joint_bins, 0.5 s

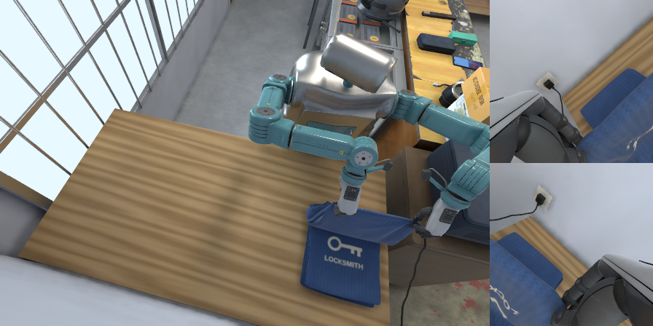R joints 125 13 -88 88 86 -93 82, 528 -8 288, -16 5 -99, 98 -12 -17, 2, tips 20 31 125, 22 50 125, 5 46 125. L joints 124 47 -88 96 90 -85 44, 554 219 288, -17 -2 -99, -98 11 17, 1, tips 14 -33 124, 21 -48 125, 4 -50 126. Torso joints 228. Base. Camera 839 -304 1045, -49 -3 -87, -13 99 4

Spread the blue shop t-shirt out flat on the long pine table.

136 127 140 127 147 113 130 0 128 128 128 128 128 128 128 128 128 139 128 134 129 144 105 129 0 128 128 128 128 128 128 128 128 128 128 128 128 128
